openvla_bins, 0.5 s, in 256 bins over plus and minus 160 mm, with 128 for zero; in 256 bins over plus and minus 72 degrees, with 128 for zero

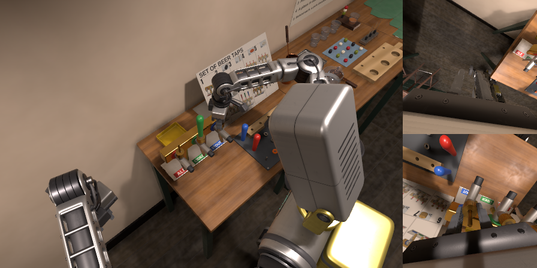R 74 -46 1079, 2 57 82, -25 80 -55, 31. L -248 222 703, 2 56 82, 59 -68 45, 26. Base. Camera 1052, -3 -57 -82

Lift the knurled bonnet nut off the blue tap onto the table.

128 126 126 127 101 89 0 128 128 128 128 128 128 61 128 128 128
